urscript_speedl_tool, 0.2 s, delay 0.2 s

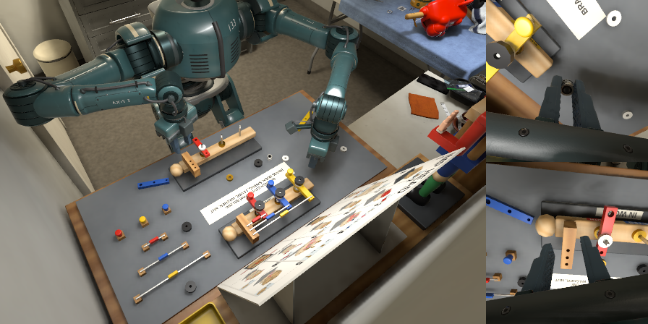R -160 697 574, 1 100 0, 60 -1 80, 34. L 221 728 544, 0 100 0, 33 0 94, 15. Base. Camera 1699, 2 80 59, 100 -2 0

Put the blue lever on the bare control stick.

speedl(in_tool([0.127, -0.139, 0.105, -0.02, 0.02, -1.34]), a=5) # right
rq_move(177) # right
speedl(in_tool([0.220, -0.020, -0.043, -0.02, -0.01, 0.53]), a=5) # left
rq_move(255) # left
set_base([0.000, 0.000, 0.00])
